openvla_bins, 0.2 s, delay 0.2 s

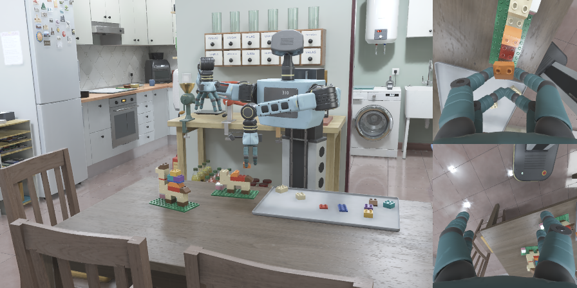R -42 -183 2195, 2 98 21, 74 12 -66, 112, tips 19 -66 131, 19 66 131, -19 66 131, -19 -66 131. L 147 80 1845, 3 98 21, 10 -21 97, 24, tips 18 18 130, 19 -22 131, -19 -5 126, -19 4 126. Camera 609, -2 -98 -21

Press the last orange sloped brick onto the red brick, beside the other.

128 128 128 128 128 128 255 128 128 128 128 128 128 128 128 128 128 128 128 125 132 130 128 134 130 21 128 128 128 127 128 127 128 128 128 128 128 128
